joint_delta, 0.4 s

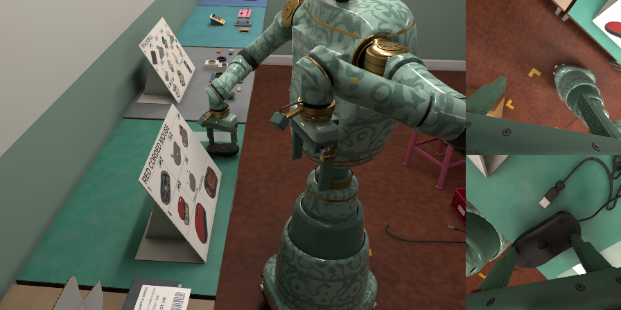R joints 26 45 -51 115 86 -117 -130, 325 -232 49, -8 -2 -100, 68 -73 -4, 82. L joints 93 88 -69 116 151 -138 82, 339 442 377, 0 0 -100, 0 -100 0, 110. Torso joints 403. Base. Camera 724 1137 903, -26 -81 -53, -95 31 -1

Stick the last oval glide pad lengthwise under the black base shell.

R492493501482481518481500 L500497500498501498503500 B500500500
